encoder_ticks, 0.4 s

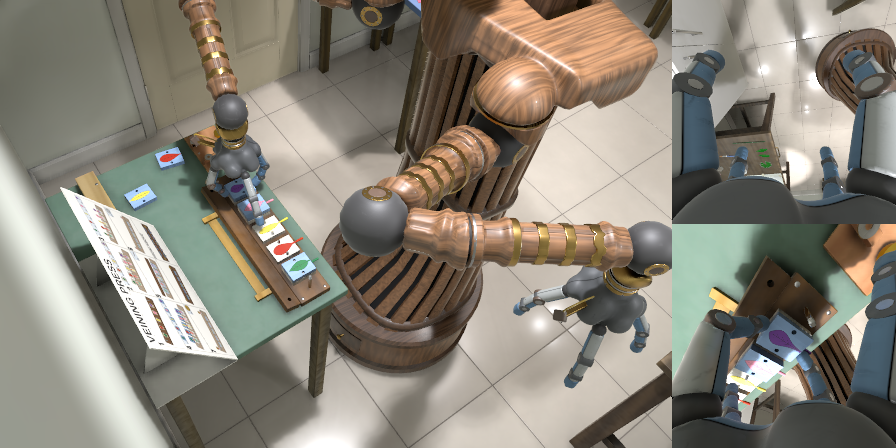R joints 47 98 -113 129 81 -67 -98, 511 -173 56, 0 0 -100, -100 1 0, 65, tips 0 -41 179, 137 0 165, 0 43 179, -136 0 165. L joints 14 107 72 132 -114 -91 -17, 148 626 345, 0 0 -100, 68 -74 0, 195, tips 0 110 179, 110 0 179, 0 -110 179, -110 0 179. Torso joints 284. Camera 831 803 1383, -31 -47 -83, -88 48 6
2585,3160,761,3511,2972,1285,937,65,0,-41,179,137,0,165,0,43,179,-136,0,165,2213,3268,2873,3555,748,1014,1854,195,0,110,179,110,0,179,0,-110,179,-110,0,179,284

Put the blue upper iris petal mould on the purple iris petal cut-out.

2584,3159,760,3511,2971,1285,938,70,0,-44,179,137,0,165,0,46,179,-136,0,165,2213,3268,2873,3555,748,1014,1854,195,0,110,179,110,0,179,0,-110,179,-110,0,179,284
